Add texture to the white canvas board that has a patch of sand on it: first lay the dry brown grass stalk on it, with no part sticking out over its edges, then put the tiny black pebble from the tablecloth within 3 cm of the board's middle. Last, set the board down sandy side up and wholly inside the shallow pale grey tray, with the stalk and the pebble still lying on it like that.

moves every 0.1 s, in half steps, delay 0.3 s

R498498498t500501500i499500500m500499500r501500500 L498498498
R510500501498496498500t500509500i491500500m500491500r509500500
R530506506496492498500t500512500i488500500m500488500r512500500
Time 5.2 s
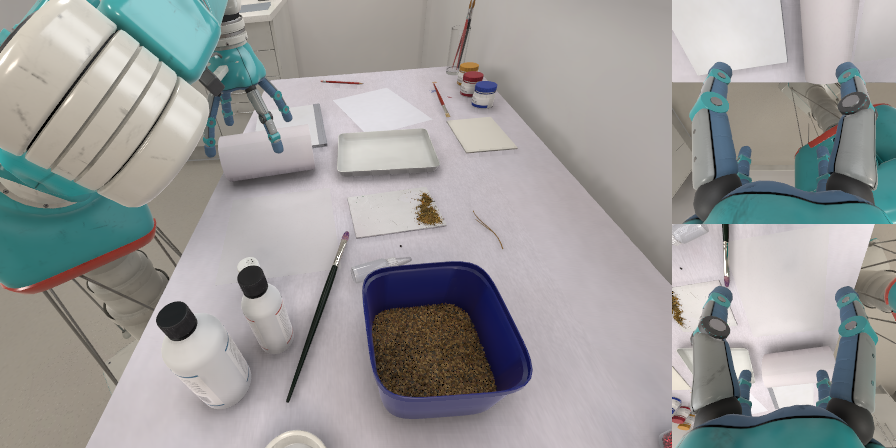C543 R460561369500600501432500573126t500427623i572500623m500572623r428500623e460521298 L426549446500600500570500428126t500573623i573500623m500427623r427500623e363509478

R555512511494486496500t500511500i489500500m500489500r511500500 L500496500
R573516516492482494500t500508499i490500499m500490499r510500499
R587520519490478495500t500506500i490500500m500490500r510500500
R597524520488474493500t500505500i489500500m500489500r511500500
R601526520488474493500t500506500i488500500m500488500r512500500
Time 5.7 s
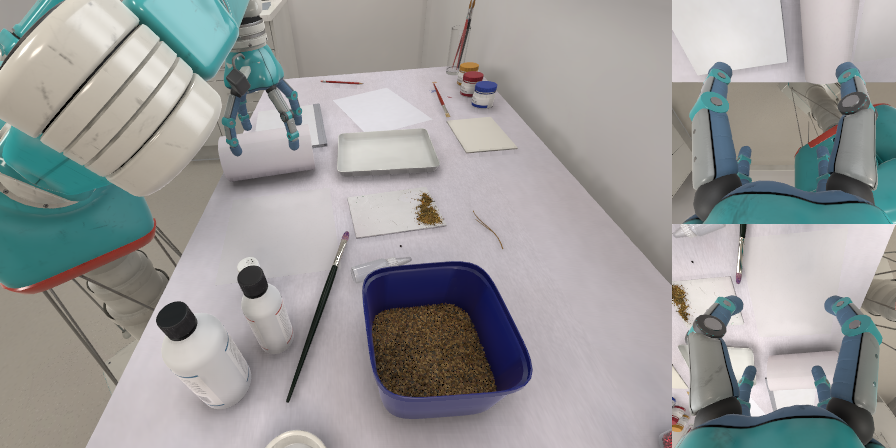C543 R471563371503600496425505566105t500441623i559500624m500559624r441500624e463520302 L426549446500600500570500428126t500573623i573500623m500427623r427500623e363509478

R601524520488474493500t500507500i489500500m500489500r511500500e523496551
R601524520488472493500t500508500i489500500m500489500r511500500e521496553
R601524520487472491500t500508500i488500500m500488500r512500500
R601528514487472491500t500508500i488500500m500488500r512500500
R603532508487472491500t500508500i488500500m500488500r512500500
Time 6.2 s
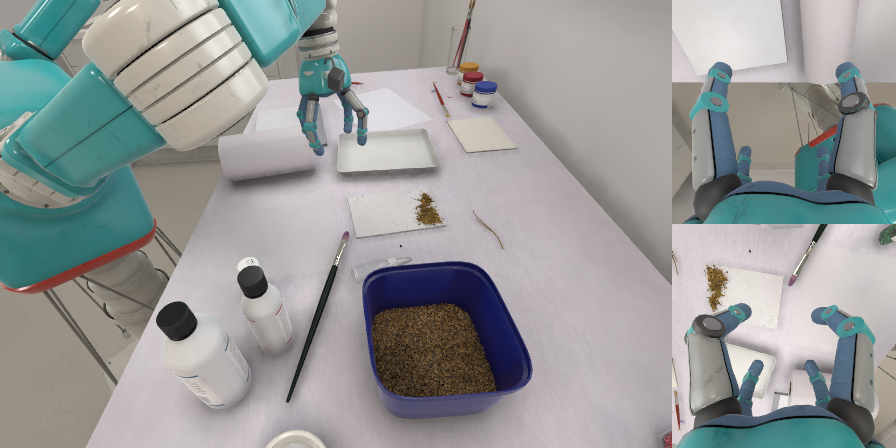C543 R498571376510598486412516544080t500450623i544500623m500543623r457500623e470520316 L426549446500600500570500428126t500573623i573500623m500427623r427500623e363509478

R600536500487476491500t500511500i487500500m500487500r513500500
R598540494485480491500t500512500i487500500m500487500r513500500
R596544489484484493500t500512500i494500500m500494500r506500500
R595546483484484493500t500513500i494500500m500494500r506500500
R593548479483484491500t500512500
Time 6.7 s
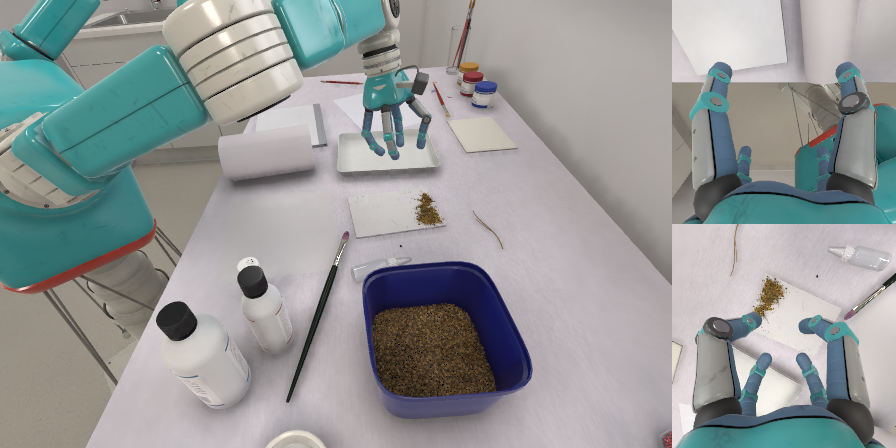C543 R526581377521595476406526521049t500464623i526500624m500526624r474500624e475524330 L426549446500600500569500428126t500573623i573500623m500427623r427500623e363509478

R591550477485484491500t500508497i485500494m500485494r515500494
R583546477486486493500t500503499i498500499m500498499r502500499
R571538480488488493500t500508497i489500495m500489495r511500495
R553526487490490495500t500515493i482500490m500482490r518500490
R535518490494492496500t500501500i499500500m500499500r501500500
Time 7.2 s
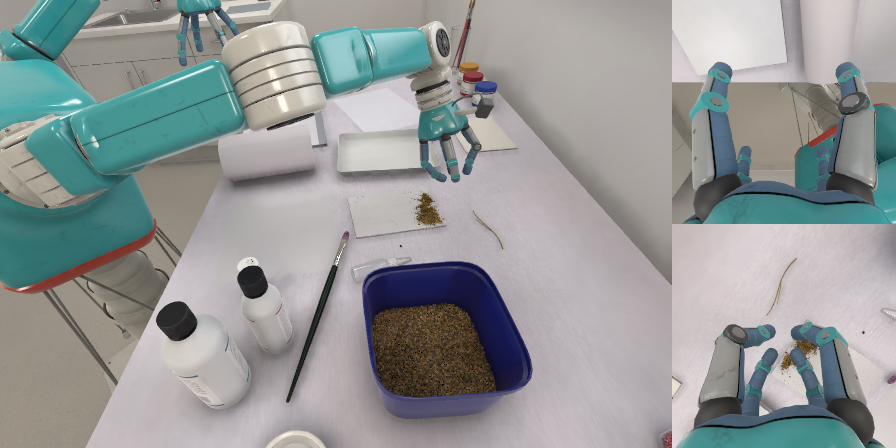C543 R551594372531589466406534503022t500479622i515500621m500515621r485500621e480535344 L426549446500600500569500428126t500573623i573500623m500427623r427500623e363509478

R520510495498496496500t500495503i509500504m500509504r491500504
R508502496i513500506r487500506
hold
hold
Rm500502501
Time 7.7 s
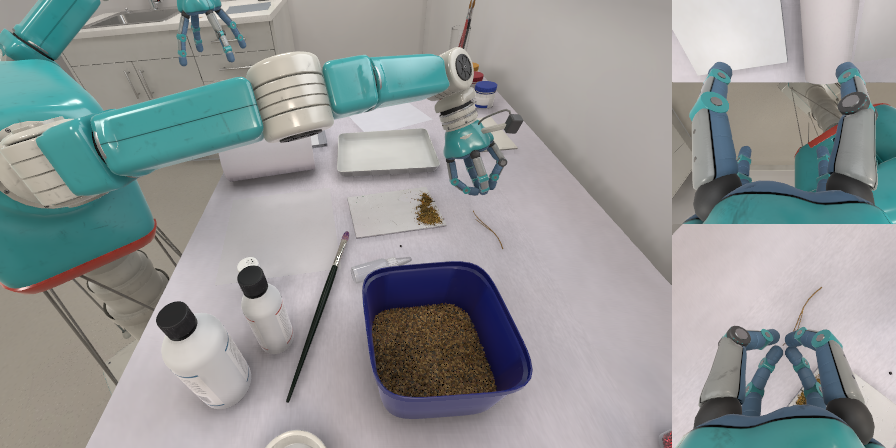C543 R560599369535586463407536496021t500481622i516500622m500516622r484500622e480542351 L426549446500600500570500428126t500573623i573500623m500427623r427500623e363509478

hold
hold
R498492498
hold
hold
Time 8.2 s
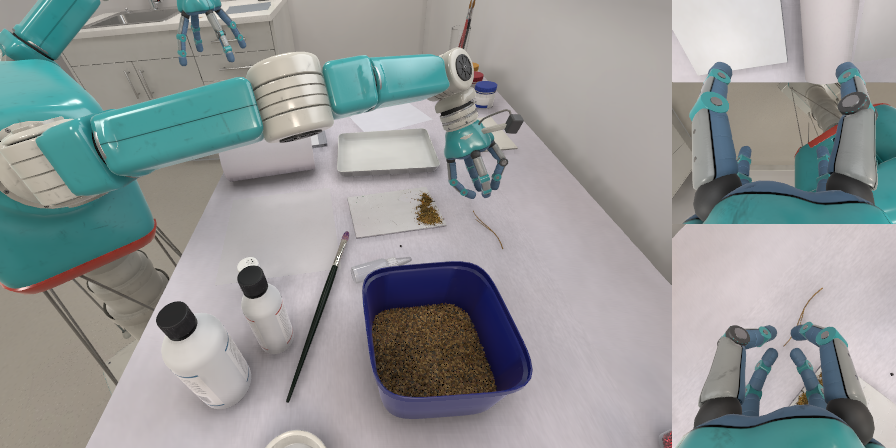C543 R560599369535586463407537496026t500480623i519500623m500520623r481500623e480542351 L426549446500600500570500428126t500573623i573500623m500427623r427500623e363509478

hold
R498504498
R498512496
R498520494498498500500
R498526494
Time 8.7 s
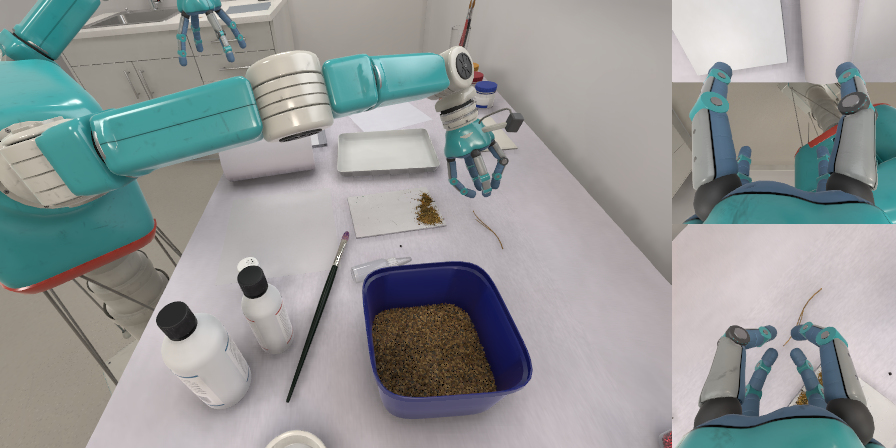C543 R560599369535586463407537496026t500480623i519500623m500520623r481500623e480542351 L426549446500600500569500428126t500573623i573500623m500427623r427500623e363509478

R498526494500500500500
R498522494
R498514494
R498510496
hold
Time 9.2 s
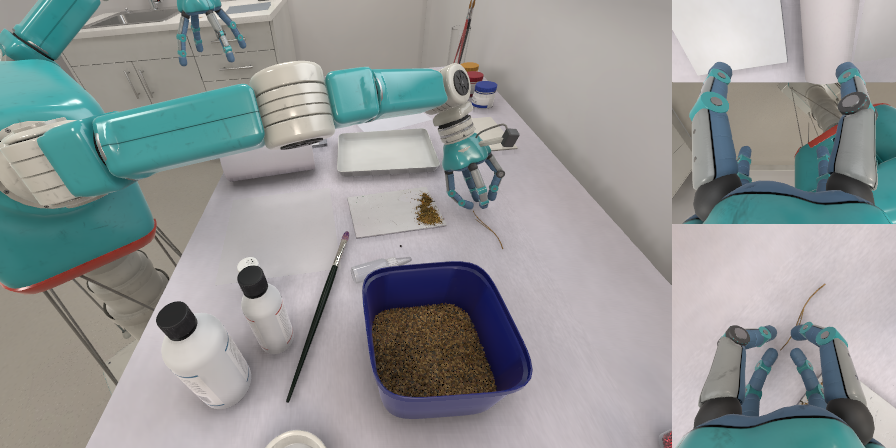C543 R559606368536586463407537495026t500480623i519500623m500520623r481500623e481545350 L426549446500600500569500428126t500573623i573500623m500427623r427500623e363509478

hold
hold
R500498498
R502500498
R502504500
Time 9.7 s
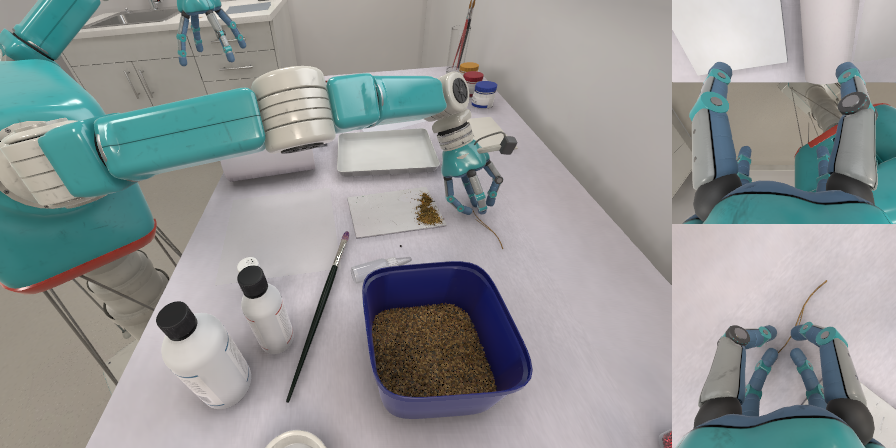C543 R559608368536586462407536495026t500480623i519500623m500520623r481500623e481546349 L426549446500600500570500428126t500573623i573500623m500427623r427500623e363509478

R502504500
R500504500
R498504498
R498504498
R500504498
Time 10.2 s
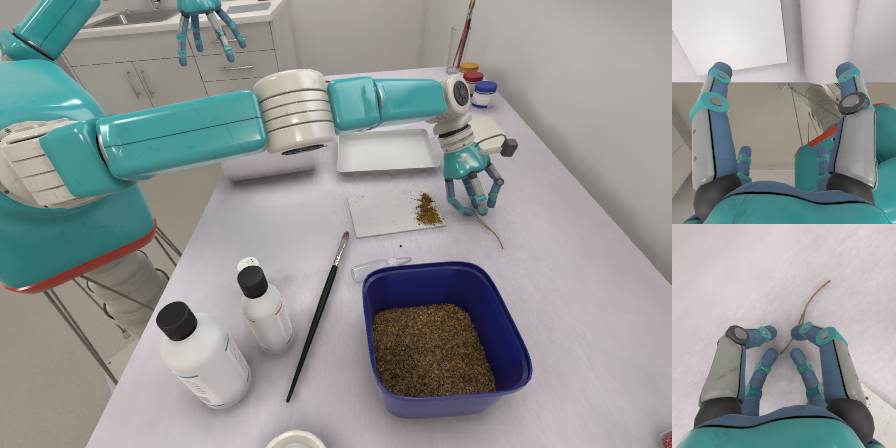C543 R560609368536586463407537495026t500480623i519500623m500520623r481500623e481547350 L426549446500600500570500428126t500573623i573500623m500427623r427500623e363509478

R500498498
hold
Rm500502500
hold
hold
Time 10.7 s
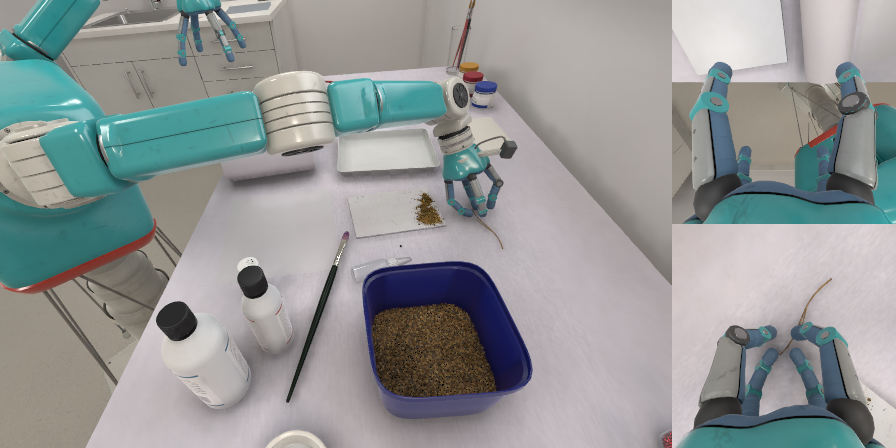C543 R560610368536586463407536495025t500480623i519500623m500519623r481500623e481547351 L426549446500600500570500428126t500573623i573500623m500427623r427500623e363509478

Rm500502501r499500500
Rt500501500i499500500
Rt500505500i495500500m500497501r504500500
Rm500496500
Rt500505500i495500500m500496500
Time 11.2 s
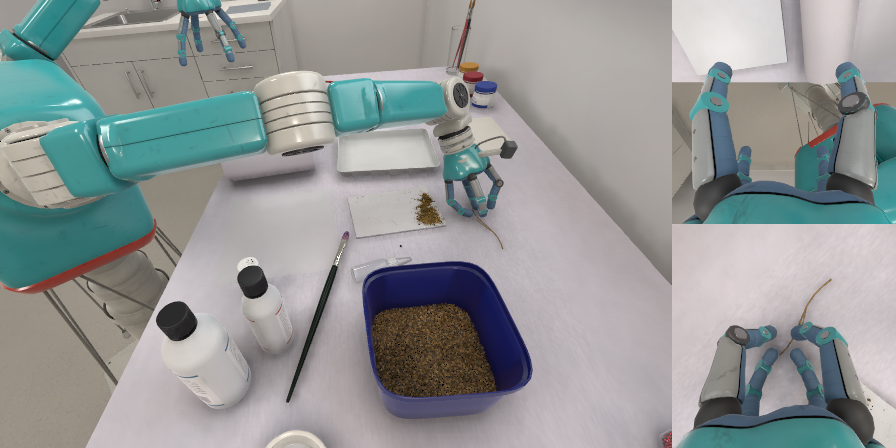C543 R560610368536586463407537495026t500480623i519500623m500520623r481500623e481547350 L426549446500600500570500428126t500573623i573500623m500427623r427500623e363509478

Rt500505500i495500500m500495500r505500500
Rt500505500i495500500m500495500r505500500
Rt500505500i495500500m500495500
Rt500505500i494500500m500495500r505500500
Rt500505500i494500500m500495500r505500500
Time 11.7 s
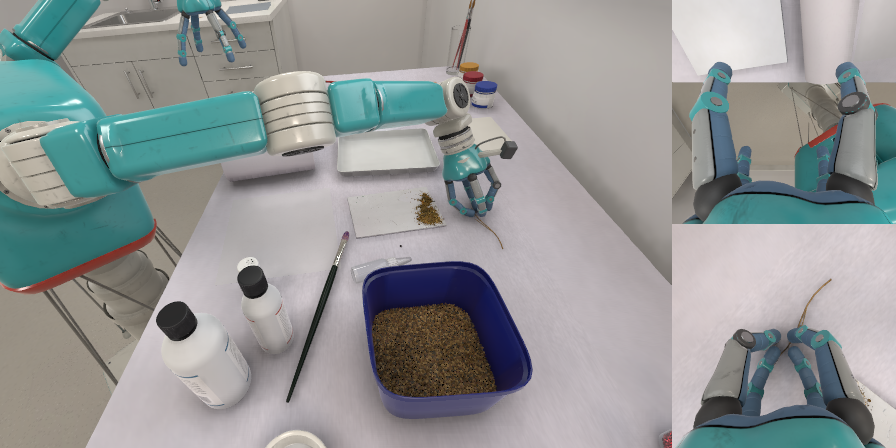C543 R560610367536586462407536495015t500487623i514500623m500515623r485500623e481548350 L426549446500600500569500428126t500573623i573500623m500427623r427500623e363509478

Rt500505500i494500500m500495500r505500500
Rt500505500i494500500m500494500r505500500
R498498498i495500499m500494500r506500500
R498500498t500504498i493500497m500495498r505500498
R498502498t500507497i490500495m500492496r508500496
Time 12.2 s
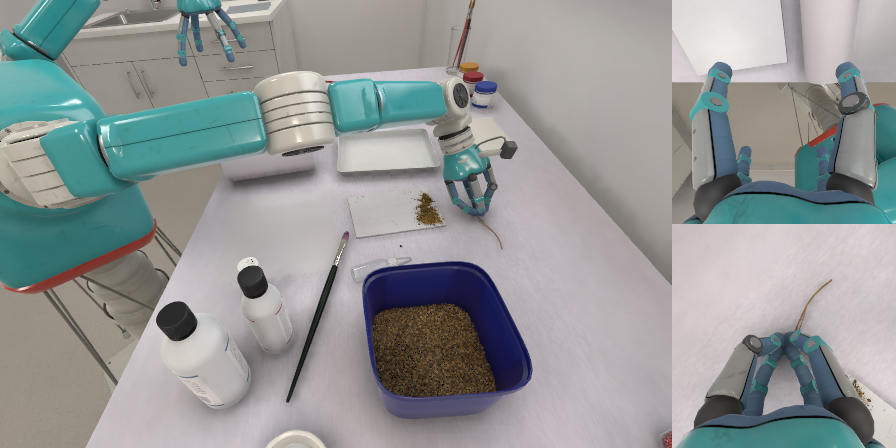C543 R560610367536586462407537495003t500493624i508500625m500509624r491500624e481548350 L426549446500600500569500428126t500573623i573500623m500427623r427500623e363509478

Rt500507496m500492495
hold
hold
R495500490500494502500
R491500480502488502500t500506497i491500495
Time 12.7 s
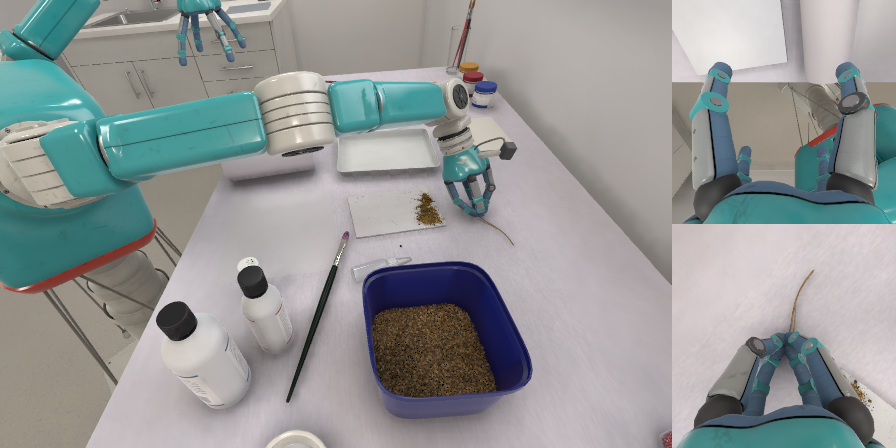C543 R560610367536586463407537495001t500494624i507500625m500508624r493500624e481548350 L426549446500600500569500428126t500573623i573500623m500427623r427500623e363509478

R486500469502482504500r506500497
R484500463502476504500
R480500459502472504500t500505497
R473500455502470504500i492500496r505500497
R468500460504468506500
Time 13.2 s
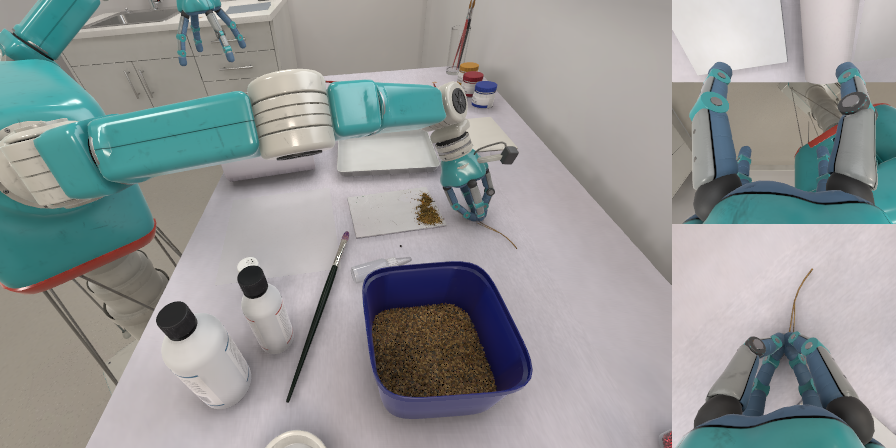C543 R558610363538587468408535484001t500494624i507500625m500508624r493500624e481543339 L426549446500600500569500428126t500573623i573500623m500427623r427500623e363509478

R462500466504468506500
R456500474502468506500t500505497r505500497
R453500481502470506500
R453500485502470506500i493500496
R453498487502472506500m500494497
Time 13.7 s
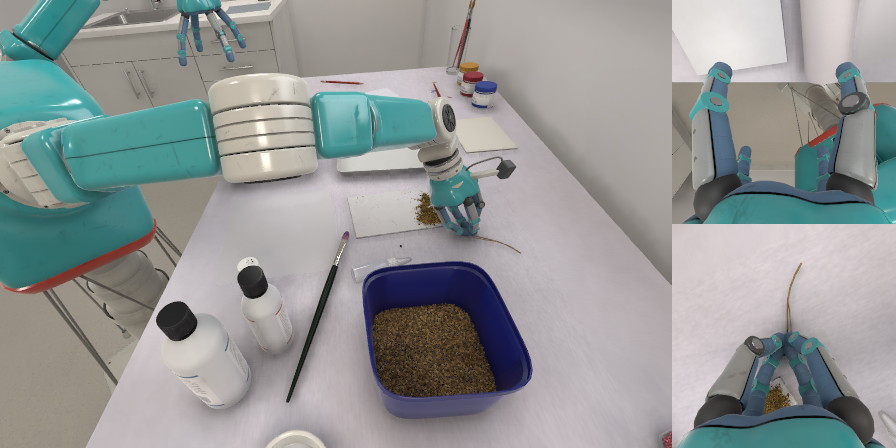C543 R550610355542589481414532462001t500493624i507500625m500507624r493500624e478538322 L426549446500600500570500428126t500573623i573500623m500427623r427500623e363509478

R459498488502476506500
R467498490500480504500r505500497
R476498493500484502500t500504497i493500496
R484500495500490502500
R490498497
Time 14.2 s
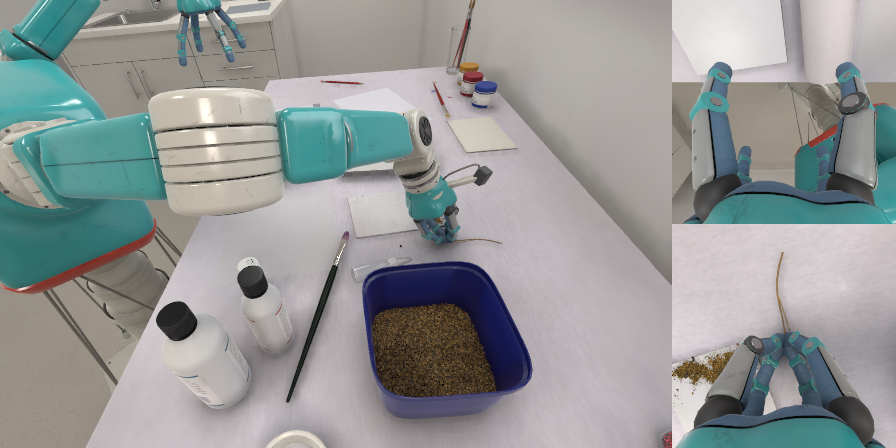C543 R538610351541591493425529440000t500493624i507500625m500507624r493500623e471535306 L426549446500600500570500428126t500573623i573500623m500427623r427500623e363509478

R496498498
hold
hold
Ri494500497m500495497
Rt500500499i498500498m500499498r501500499
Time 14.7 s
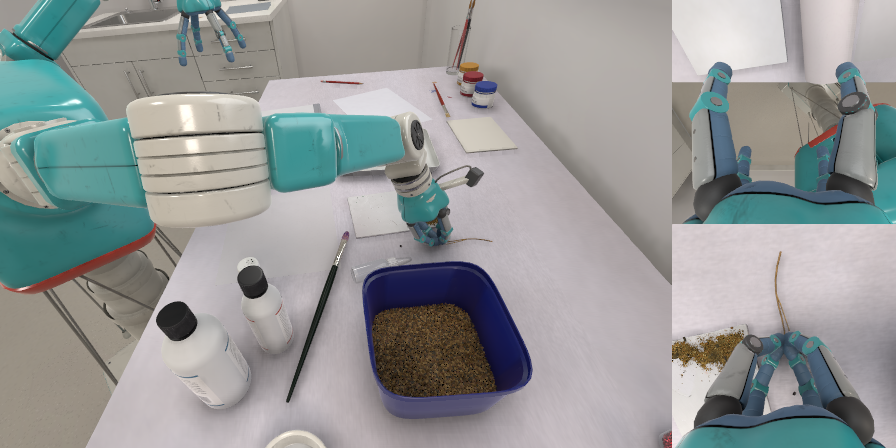C543 R536610351540591495428528437000t500493623i507500624m500507624r492500623e470534304 L426549446500600500569500428126t500573623i573500623m500427623r427500623e363509478

Rt500493499i507500499m500506499r494500500
Rt500488499i512500499m500510499r489500500
Rm500510501
Rm500507501r491500501
Rt500498500i503500500m500505501r493500501
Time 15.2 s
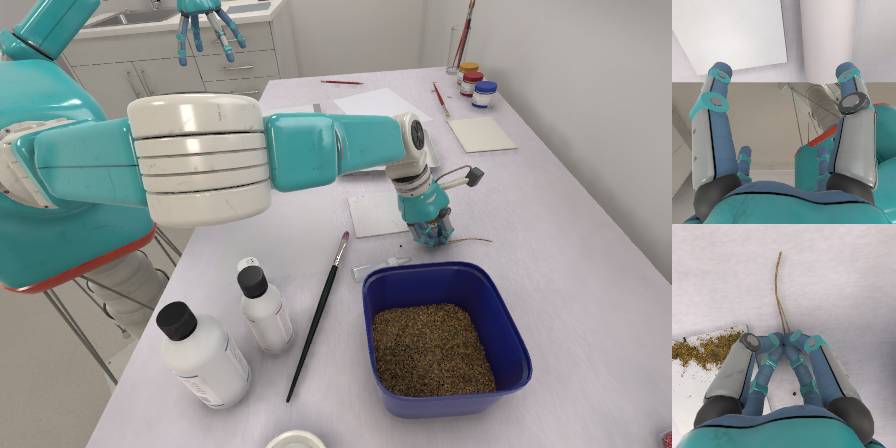C543 R536610351540591495427528437009t500488622i511500623m500510622r490500622e470534304 L426549446500600500569500428126t500573623i573500623m500427623r427500623e363509478

hold
Rt500501501m500504501r495500502
Ri499500500m500504502r496500502
hold
Rt500501500r497500502
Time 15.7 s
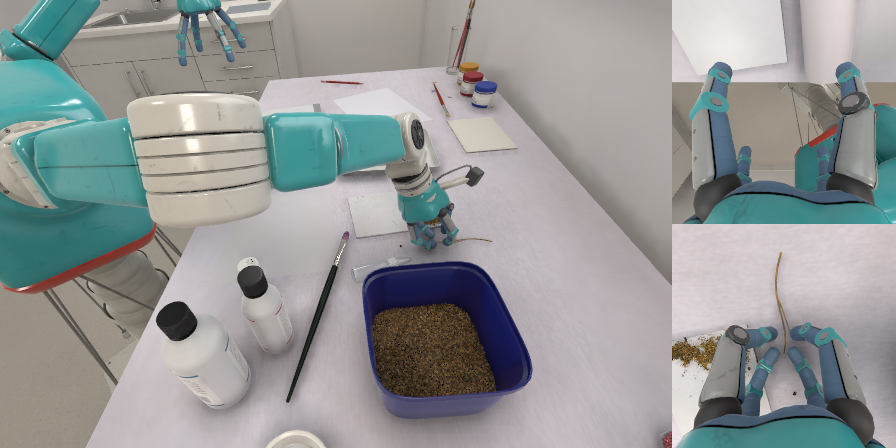C543 R536610351540591495428528437021t500481622i518500623m500515622r484500622e470534304 L426549446500600500570500428126t500573623i573500623m500427623r427500623e363509478

R498490498r497500502
R500480498500498500500t500501500i499500500
R502480500500494502500m500501501r500500501
R504486500498488506500m500499500r502500500
R508490500497480510500m500498499r503500499
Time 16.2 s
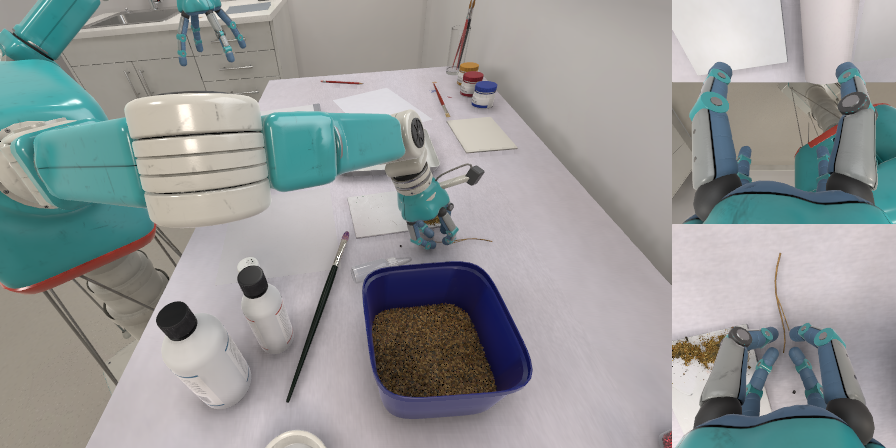C543 R536608351540591495428528437022t500483623i517500623m500518624r481500624e469534304 L426549446500600500570500428126t500573623i573500623m500427623r427500623e363509478

R510492499497476512500r502500499
R512490499495472514500
R512490501495470516500
R512492501495470516500
R512492499495470514500
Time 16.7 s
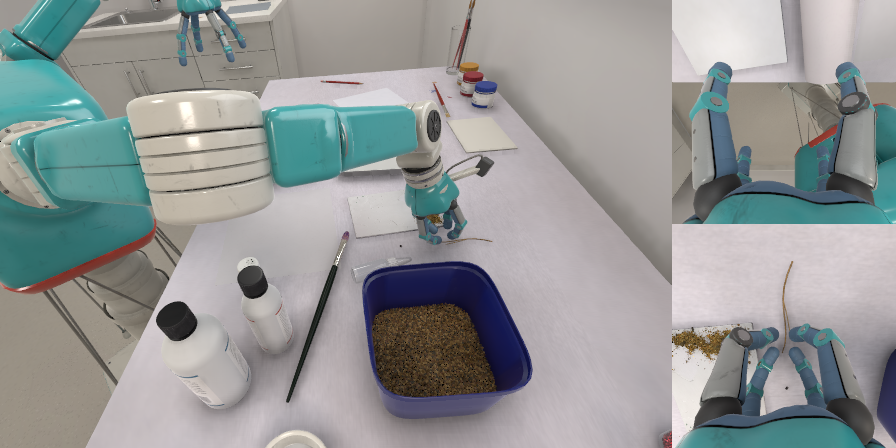C543 R538606351532595499438519424021t500483623i517500623m500517623r483500623e470534306 L426549446500600500569500428126t500573623i573500623m500427623r427500623e363509478

R514492499495468514500
R514492499495468514500e516502533
R516494499495468512500
R518492499497466510500
R518496499497466512500
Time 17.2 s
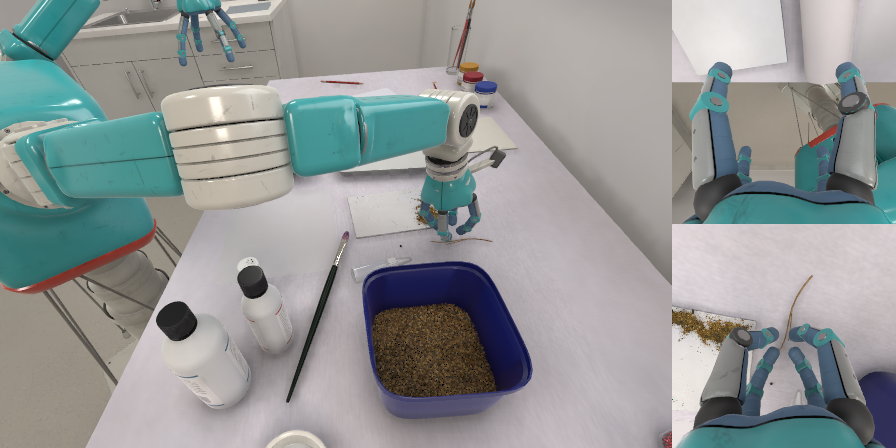C543 R542605351517599501460507408020t500483623i517500623m500517623r483500623e474535312 L426549446500600500569500428126t500573623i573500623m500427623r427500623e363509478

R518498499497468510500
R516496499498472508500
R512496497498476508500
R510496497498482506500
R506498500498488502500
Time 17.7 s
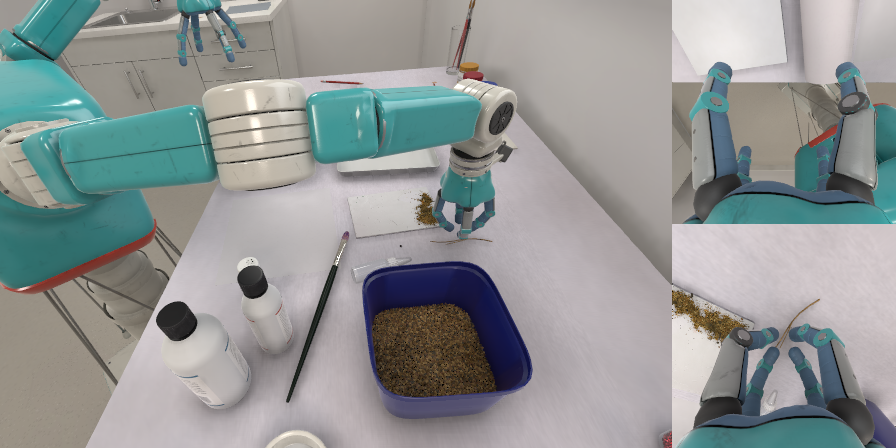C543 R546605351507600501488502401020t500483623i517500623m500517623r483500623e478539321 L426549446500600500570500428126t500573623i573500623m500427623r427500623e363509478

R502498500
R500496498500498500500
hold
hold
hold
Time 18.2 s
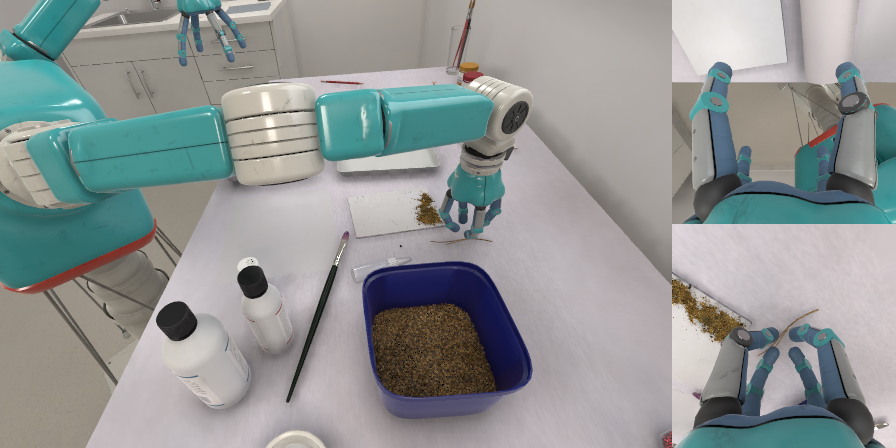C543 R548605351504600501498501400020t500483623i517500623m500517623r483500623e479541325 L426549446500600500570500428126t500573623i573500623m500427623r427500623e363509478

Rt500492503i511500504m500508503r488500504
Rt500474506i535500505m500526506r465500505
Rt500458503i565500494m500544503r435500494
Rt500453497i566500485m500548497r434500485
Rt500466494i546500484m500536494r454500484
Rm500520495r478500488
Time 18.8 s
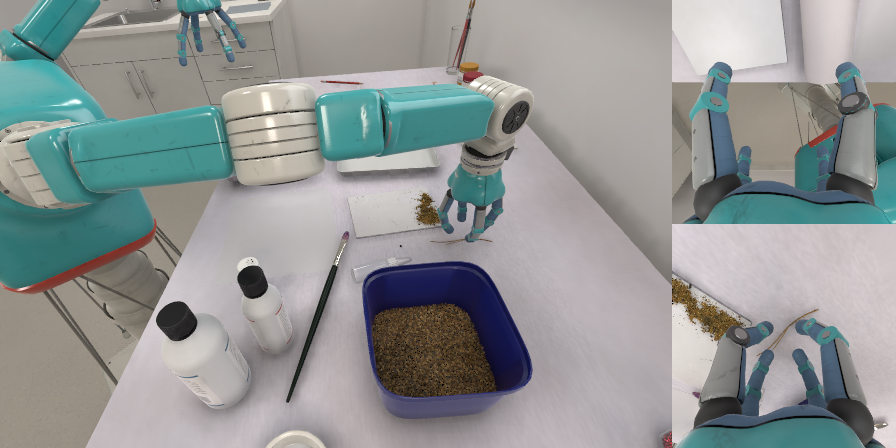C543 R548605351503600501498501400063t500461629i545500629m500537629r455500629e479541325 L426549446500600500570500428126t500573623i573500623m500427623r427500623e363509478

Ri511500492r492500494
Ri508500494r495500496
Rr495500496
R500498500t500505501m500496500r496500496
R500502500500494502500t500514501m500488500
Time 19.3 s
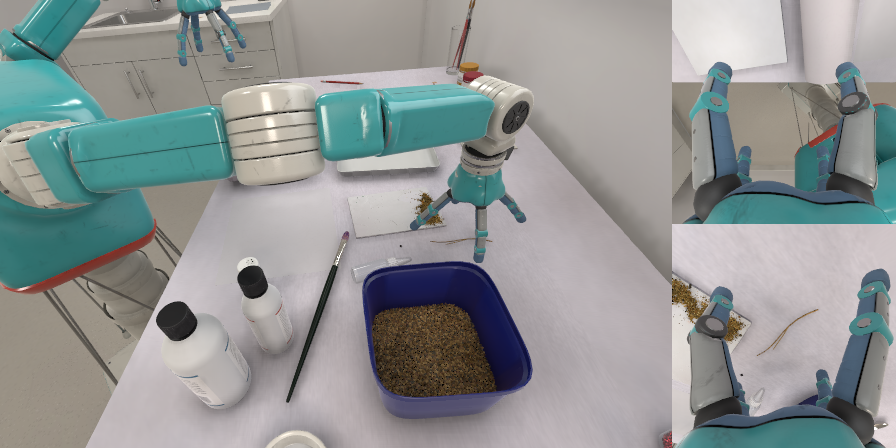C543 R548605351504600501498501400126t500427623i592500612m500572623r409500613e479541325 L426549446500600500569500428126t500573623i573500623m500427623r427500623e363509478

R500506498500490504500t500513500
R502512498498488504500t500510499m500490499
R502514498498488504500t500506499m500490499
R500514500t500505500m500489500
R500512498500496500500t500505500m500488500
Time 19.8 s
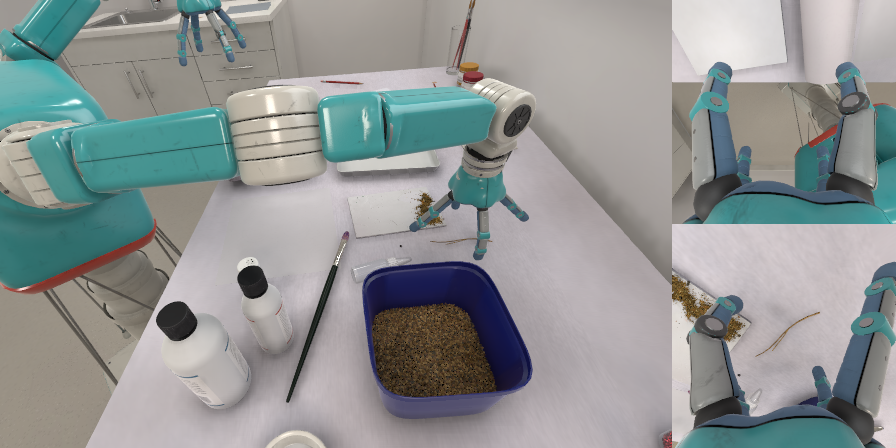C543 R548606351501600500504500400107t500441623i596500609m500561624r407500612e480543328 L426549446500600500569500428126t500573623i573500623m500427623r427500623e363509478

R500508498500498500500t500505500m500488500
R500506500t500507500m500488497
Rt500508500m500488493
Rt500508500m500488489
Rt500508498m500488490
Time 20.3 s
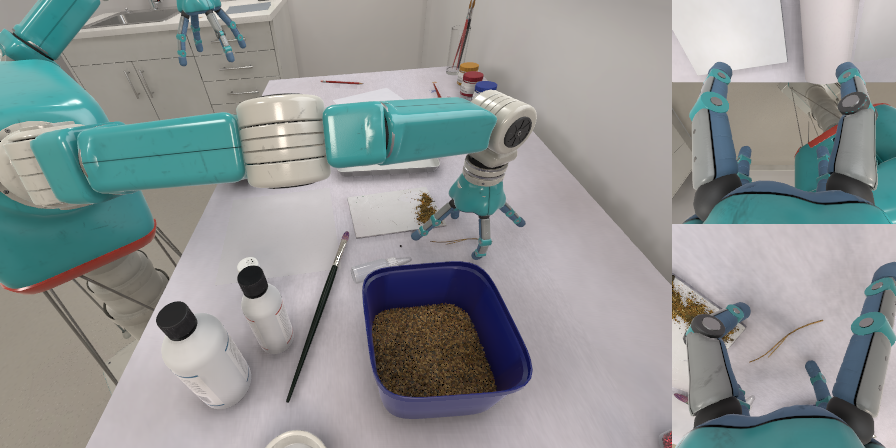C543 R549610351500600500508500400082t500448623i596500609m500544623r408500612e480546330 L426549446500600500569500428126t500573623i573500623m500427623r427500623e363509478

Rt500507497m500489494
Rt500510493m500489498
Rt500512490m500488499
Rt500512491m500488499
Rt500509494m500494499
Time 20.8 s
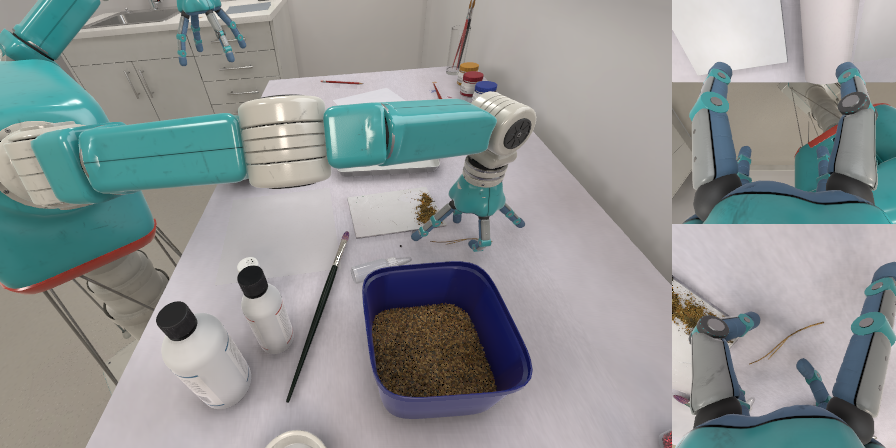C543 R549610351500600500508500400052t500461620i596500609m500527612r408500612e480546330 L426549446500600500570500428126t500573623i573500623m500427623r427500623e363509478

Rt500506498m500495500
Rt500505499
Rt500505500
Rt500507500
hold
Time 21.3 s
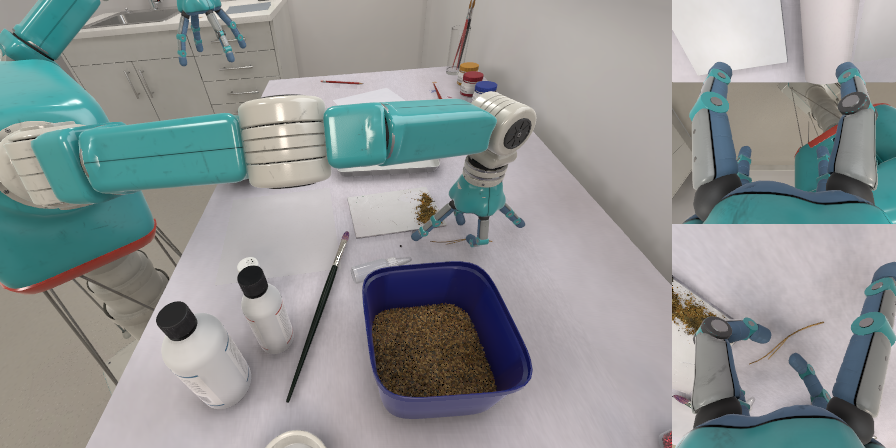C543 R549610351500600500508500400028t500475611i596500609m500516611r408500612e480546330 L426549446500600500570500428126t500573623i573500623m500427623r427500623e363509478

Rt500505500
Rt500504500
R498502498t500501499m500496498
R498512498t500505496i498500502m500490494r498500498
R498516498t500501499i500500499m500497499r496500497
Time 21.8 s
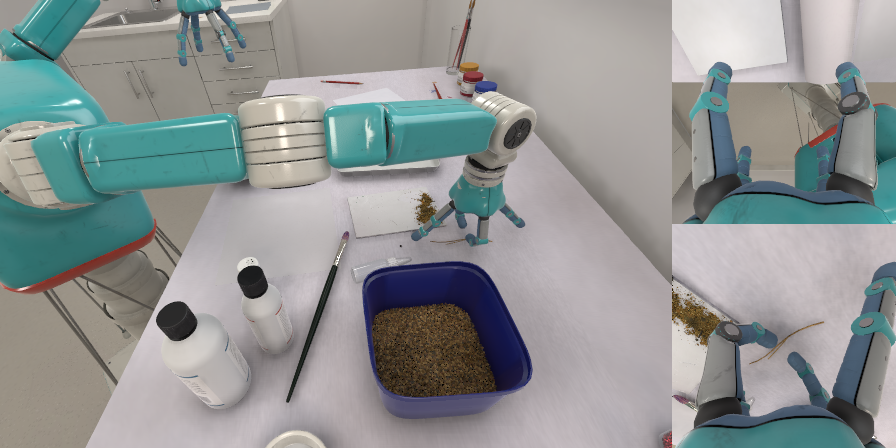C543 R549610351500600500508500400019t500483611i596500609m500515611r408500612e480546330 L426549446500600500569500428126t500573623i573500623m500427623r427500623e363509478

Rt500505498i498500501m500494497r498500498
Rt500500502i501500499m500506503r494500495
R498496498r497500497
Rt500498502i502500498m500506503
Ri503500497r497500497
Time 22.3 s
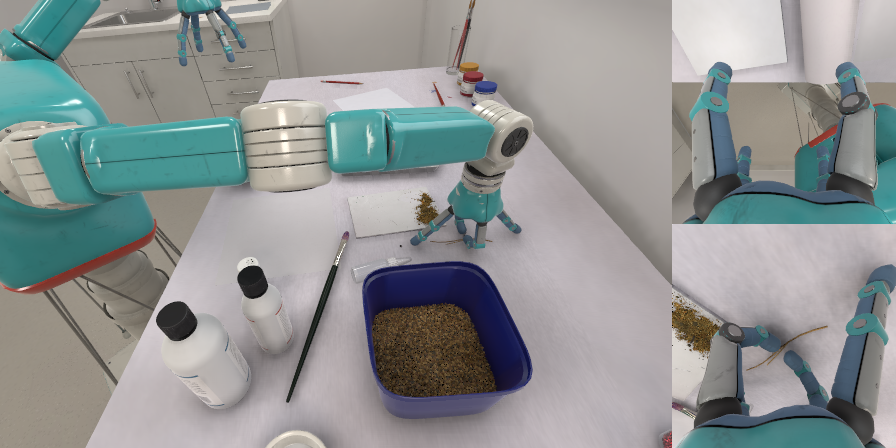C543 R549613351500600500508500400009t500487609i593500611m500509608r408500612e481547330 L426549446500600500569500428126t500573623i573500623m500427623r427500623e363509478

Ri503500497
R498500500i503500497r497500497
R498502500r497500497
R500502500i503500497r497500497
R500502498
R498502498
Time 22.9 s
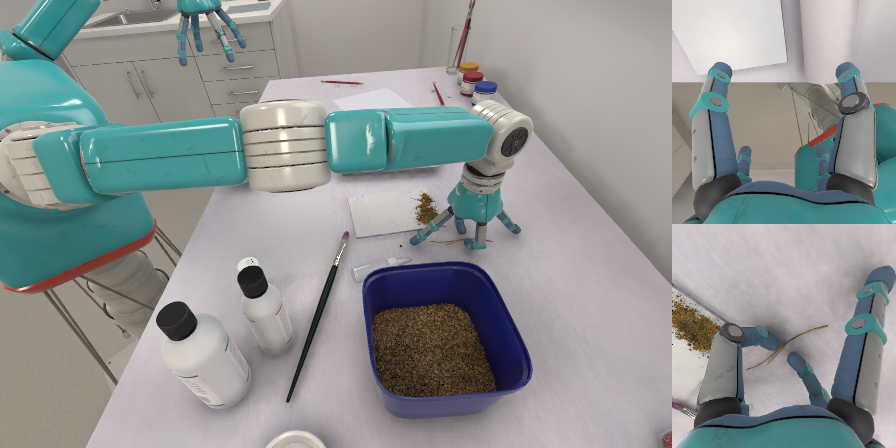C543 R548613350500600500508500400016t500485611i593500611m500515611r407500611e481547330 L426549446500600500570500428126t500573623i573500623m500427623r427500623e363509478

R498502498
Ri505500496
R498502500i505500495
R498504500
R500498498i503500497
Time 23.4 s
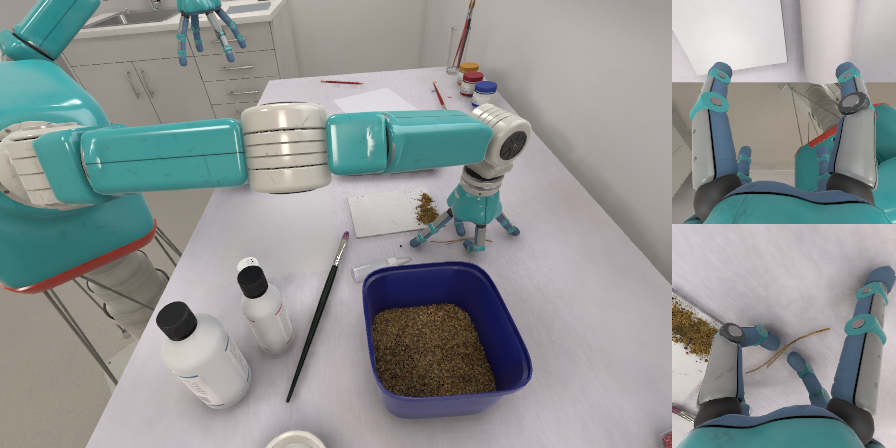C543 R549614350500600500508500400016t500485611i593500611m500514611r407500611e481548330 L426549446500600500570500428126t500573623i573500623m500427623r427500623e363509478

R500496498t500500501r498500498
Rr496500497
hold
R498498500r497500497
hold
Rt500505500i501500499m500495500
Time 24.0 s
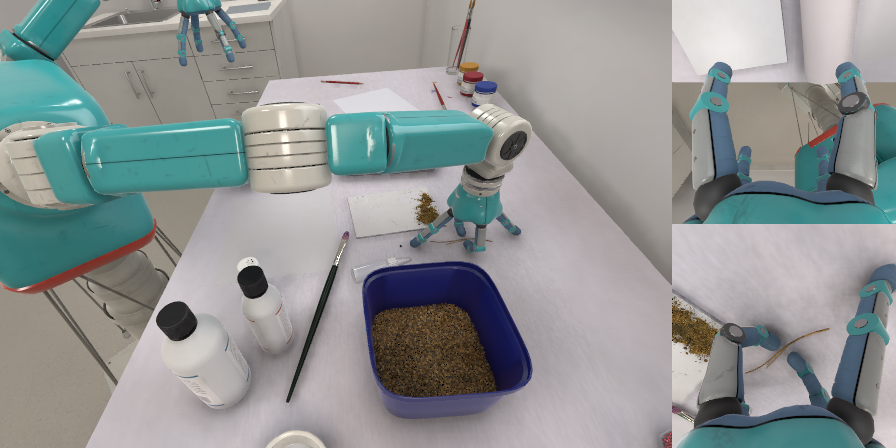C543 R549614350500600500508500400015t500486611i595500610m500514611r406500611e481548330 L426549446500600500570500428126t500573623i573500623m500427623r427500623e363509478

hold
hold
R498500498t500505500i502500498m500495500
Rt500505500m500495500
hold
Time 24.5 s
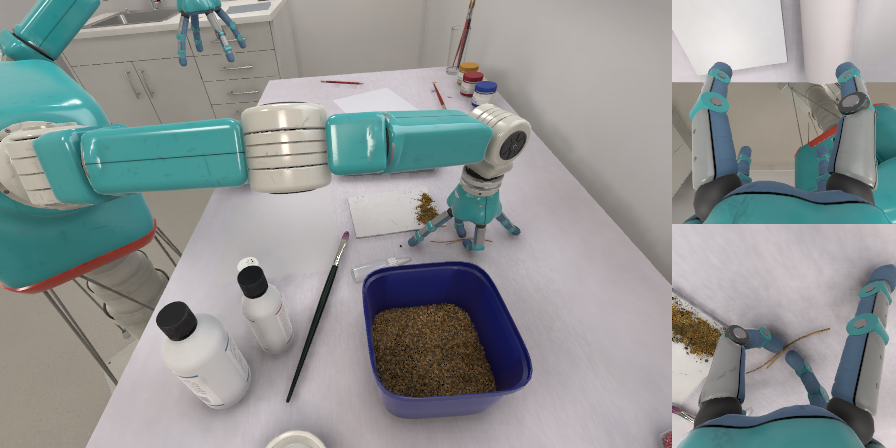C543 R549614351500600500508500400007t500490611i594500610m500510611r404500608e481548330 L426549446500600500570500428126t500573623i573500623m500427623r427500623e363509478

Rt500501500m500499500
Rt500501498i502500499m500497497r501500501
Rt500503497i499500501m500495496r504500504
Ri496500503r505500504
Ri495500504r505500504
Ri495500504r505500504
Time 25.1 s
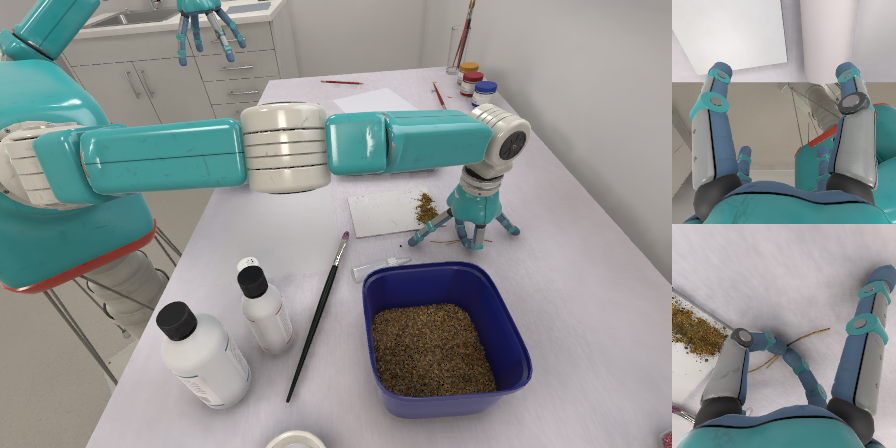C543 R548614350500600500508500400000t500494611i594500610m500508611r404500609e481548330 L426549446500600500570500428126t500573623i573500623m500427623r427500623e363509478

Ri495500504r505500504
hold
hold
R500492500i495500504r505500504
R500484500
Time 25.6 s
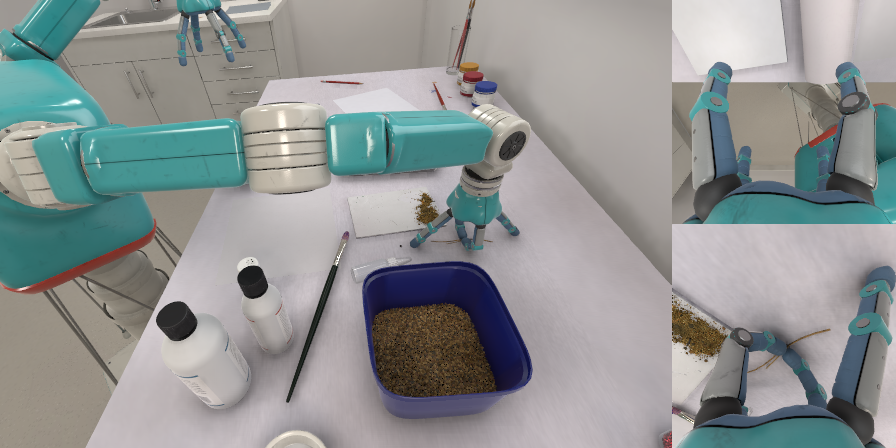C543 R548614350500600500508500400000t500494610i593500612m500507611r408500612e481548329 L426549446500600500570500428126t500573623i573500623m500427623r427500623e363509478

R500480498i495500504r505500504
R498476498m500495497r502500501
R488472505
R477468513502498500500t500502499m500496498r499500499
R461466520502496500500i502500499m500497498r496500497
